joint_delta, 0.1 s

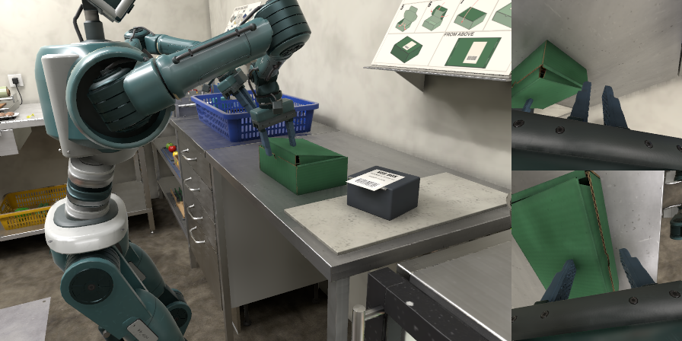R joints 112 14 -115 100 -84 66 -9, 459 -15 106, 21 1 -98, -98 -2 -21, 65. L joints 129 63 -124 125 -98 55 16, 469 219 181, 52 -20 -83, 67 70 25, 18. Torso joints 428. Base. Camera 3 -959 402, 35 88 -33, 92 -39 -4

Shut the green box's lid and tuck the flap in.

R483496490495511491494507 L499500499502496499502500 T501
